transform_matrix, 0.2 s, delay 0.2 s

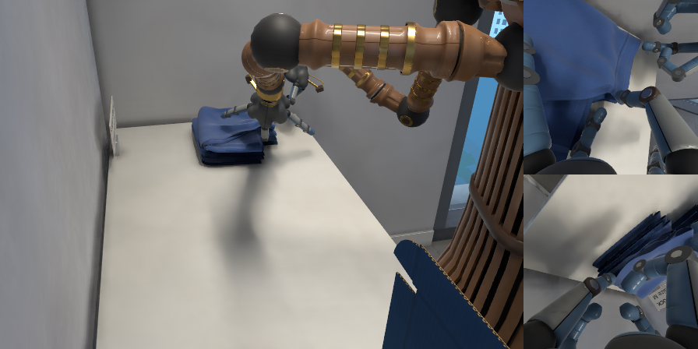R 586 -520 82, 51 22 -83, 76 32 56, 15, tips 0 0 178, 34 0 132, 0 34 132, -34 0 132. L 591 -331 86, 6 -64 -76, -12 -76 63, 30, tips 0 25 179, 146 0 157, 0 -25 179, -144 0 160. Base. Camera 482 1159 740, 7 -87 -49, -100 -9 1
right matrix: -0.390 0.765 0.513 0.586 0.921 0.323 0.218 -0.520 0.001 0.557 -0.831 0.082; gripper: 0.015; thumb: 0.000 0.000 0.178; index: 0.034 0.000 0.132; middle: 0.000 0.034 0.132; ring: -0.034 0.000 0.132
left matrix: 0.991 -0.121 0.065 0.591 -0.051 -0.764 -0.643 -0.331 0.127 0.633 -0.763 0.086; gripper: 0.030; thumb: 0.000 0.025 0.179; index: 0.146 0.000 0.157; middle: 0.000 -0.025 0.179; ring: -0.144 0.000 0.160
base: 0.000 0.000 0.000

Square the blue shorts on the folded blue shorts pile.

right matrix: -0.390 0.765 0.513 0.586 0.921 0.323 0.217 -0.521 0.001 0.557 -0.831 0.082; middle: 0.000 0.035 0.132
left matrix: 0.991 -0.120 0.063 0.585 -0.052 -0.765 -0.642 -0.313 0.126 0.633 -0.764 0.087; gripper: 0.029; index: 0.146 0.000 0.158; middle: 0.000 -0.024 0.179; ring: -0.147 0.000 0.157
